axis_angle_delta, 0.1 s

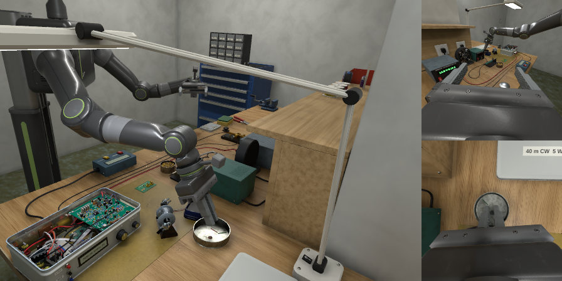R 586 -710 53, 37 -27 -89, -58 -81 0, 9. L 604 4 208, -13 -99 -7, -99 13 -4, 110. Camera 477 -1227 478, 17 91 -38, 99 -16 6

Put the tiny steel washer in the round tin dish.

right position: 0.0 0.0 0.0; rotation: 0.12 0.13 -0.99 0.5; gripper: 0.7
left rotation: -0.70 -0.71 0.08 0.1
